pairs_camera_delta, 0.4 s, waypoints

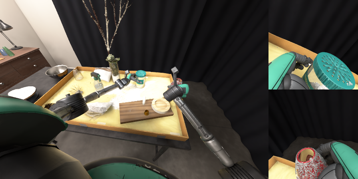R 269 -18 586, -2 -10 100, 100 -1 1, 68, tips 15 6 124, 21 87 125, 4 91 125, -13 88 122, -28 84 109. L 39 -99 811, 87 10 48, 30 67 -68, 96, tips 15 12 123, 21 -106 124, 4 -106 125, -13 -107 122, -28 -104 102. Base. Head 20 44. Camera 592, 0 -72 -70

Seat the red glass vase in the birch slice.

R: position x=-35 y=+84 z=-35 rotation rx=-1.4 ry=-2.3 rz=-2.3 grip=-15 thumb thumb_x=+1 thumb_y=+24 thumb_z=-2 index index_x=-1 index_y=-13 index_z=+0 middle middle_x=+1 middle_y=-9 middle_z=-1 ring ring_x=+0 ring_y=-4 ring_z=+0 | L: position x=-61 y=+6 z=-22 rotation rx=+0.0 ry=+0.1 rz=+0.0 grip=-1 thumb thumb_x=+0 thumb_y=+0 thumb_z=+0 index index_x=+0 index_y=+0 index_z=+0 middle middle_x=+0 middle_y=+0 middle_z=+0 ring ring_x=+0 ring_y=+0 ring_z=+0 little little_x=+0 little_y=+1 little_z=+0 | base forward=+0 left=+0 turn_left=+0.0
